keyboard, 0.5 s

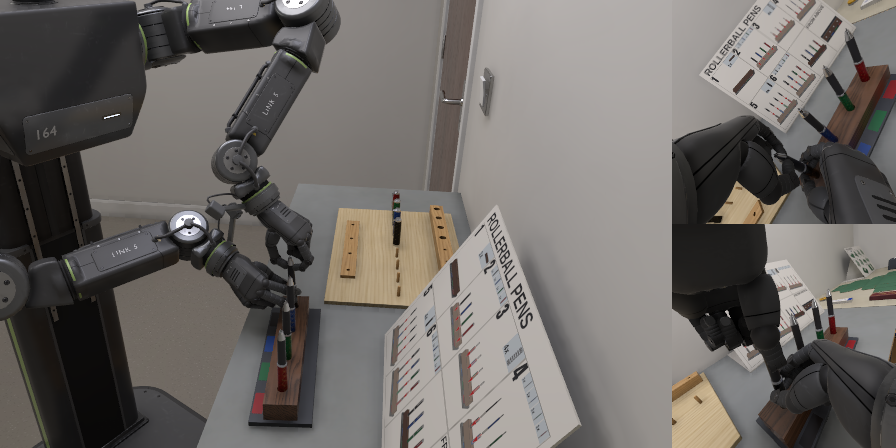R -65 544 786, 80 53 28, 32 0 -95, 7, tips 12 29 104, 20 48 105, 4 49 106, -9 36 47, -18 35 43. L -64 499 787, 5 100 5, -92 2 39, 1, tips 17 -30 89, 15 -49 92, 6 -38 53, -8 -35 47, -18 -35 43. Base. Camera 616, 1 46 89, 100 -2 0

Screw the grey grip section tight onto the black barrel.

R> x7 L> d1 r1 q1 x1
